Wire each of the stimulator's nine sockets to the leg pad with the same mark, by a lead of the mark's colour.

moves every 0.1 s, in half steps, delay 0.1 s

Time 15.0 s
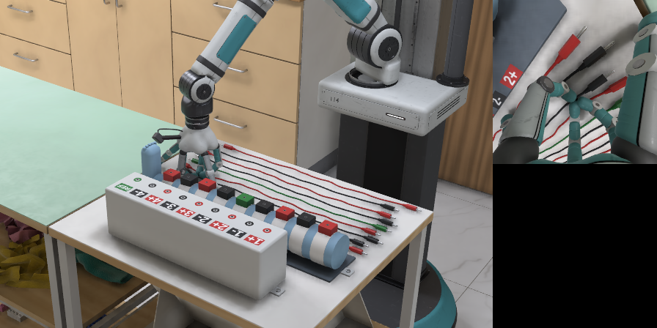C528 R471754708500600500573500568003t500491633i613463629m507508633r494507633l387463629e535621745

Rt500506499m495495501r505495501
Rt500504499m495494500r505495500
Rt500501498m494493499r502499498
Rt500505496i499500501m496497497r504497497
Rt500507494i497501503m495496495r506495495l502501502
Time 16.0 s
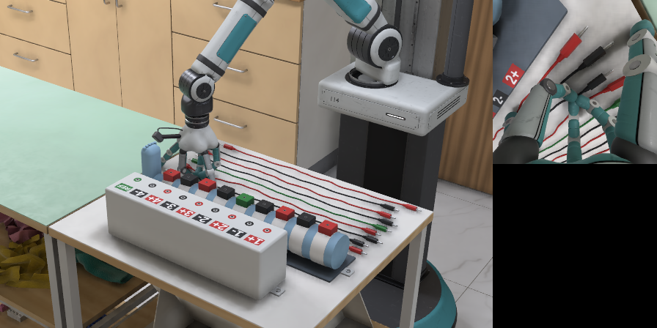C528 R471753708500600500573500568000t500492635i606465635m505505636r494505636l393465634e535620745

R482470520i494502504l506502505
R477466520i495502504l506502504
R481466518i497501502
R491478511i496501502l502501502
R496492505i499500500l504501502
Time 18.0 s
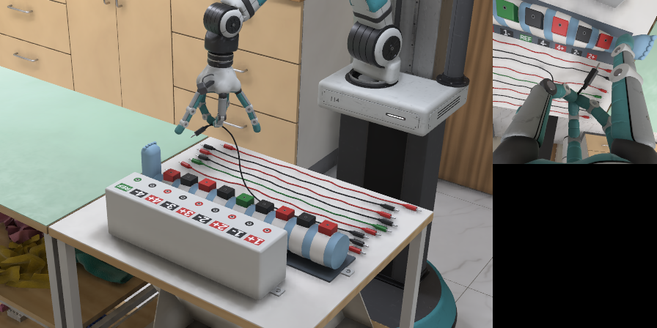C528 R486706687492599491457504590000t500492635i594469644m505505636r494505636l409470644e563603753

R560492438500404514500
R561498440501404516500
R562498441503404519500
R562498441503404519500
R562498441505404521500l500500499
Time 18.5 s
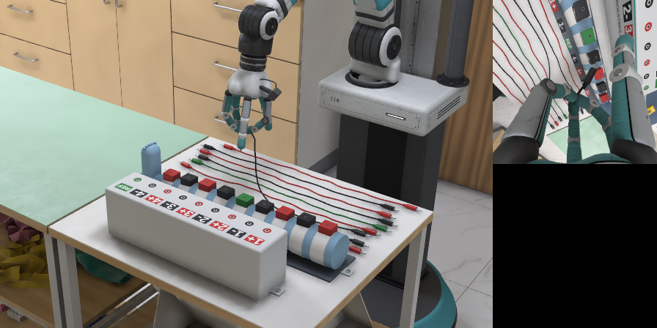C528 R503704669487598484402490520000t500492635i594469644m505505636r494505636l410471645e570601752

R562500441506404523500r507494494
R560500438508404523500
R556498436510406525500
R552498434508406526500
R549500433509406528500l500500501
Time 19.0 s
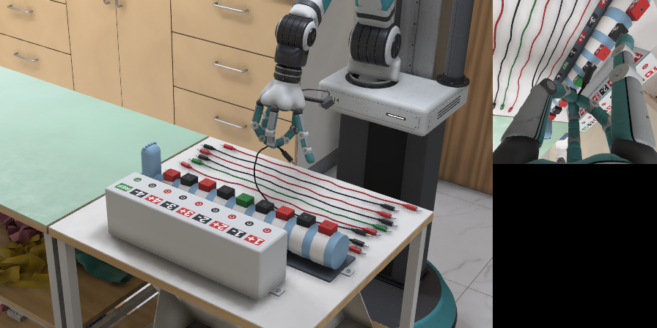C528 R519705651482596478429472435000t500493635i594469644m505505636r494505636l411471645e573602747

R538502428510406529500
R529508425513408530500
R518510420511408531500
R509510417512408533500
R502512421513412534500l499500499
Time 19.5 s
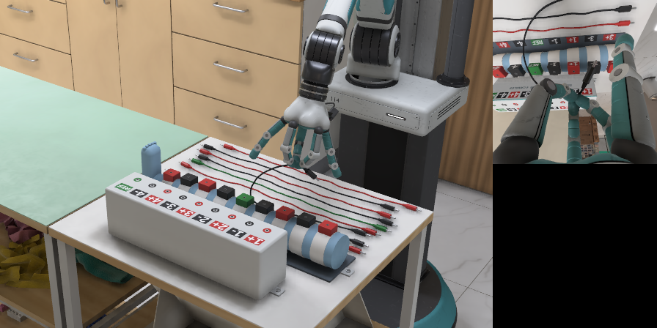C528 R527707629478593471515474405000t500493635i594469644m505505636r494505635l410471645e573608734

R499514426512418533500
R497512442511436527500l500500499
R499510462507458517500l501500500
R500508483503478508500
R501506497499492503500
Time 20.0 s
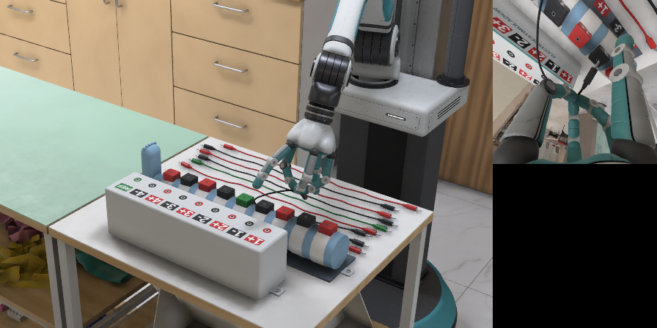C528 R527711613475591467570493429000t500493635i594469644m505505636r494505635l411471645e571615724

R499504503
hold
hold
hold
hold
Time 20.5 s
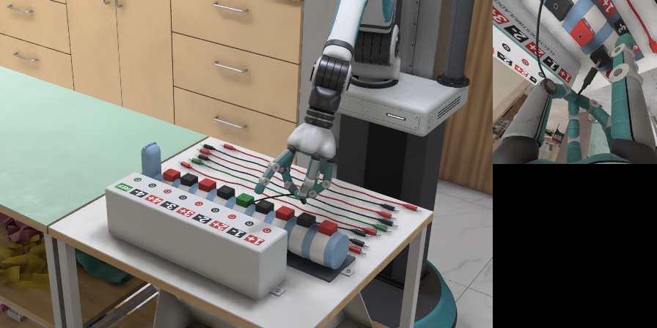C528 R527712612475591466571494430000t500493635i594469644m505505636r494505635l411471645e571615724

hold
R499498503
R498498504
hold
R498496504
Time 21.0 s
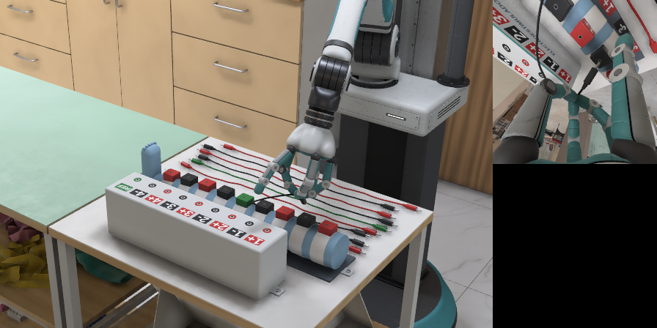C528 R527712613475591466571493430000t500493635i594469644m505505636r494505635l411471645e571615724

hold
hold
R501498504
R500502507496506501500
R500506507491510501500
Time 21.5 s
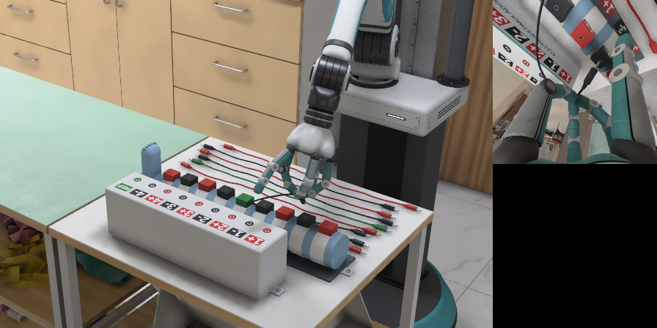C528 R527712613474590465570493429000t500493635i594469644m505505636r494505635l411471645e571614724

R501508509488512501500
R500508507487512499500
R499508503
R499508498
R499510496
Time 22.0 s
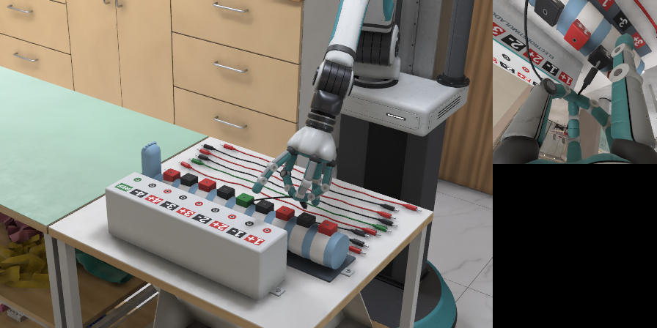C528 R527715613472587461564487425000t500493635i594469644m505505636r494505635l411471645e572614725

R499508496
R501506497
R500504500
hold
R501498504
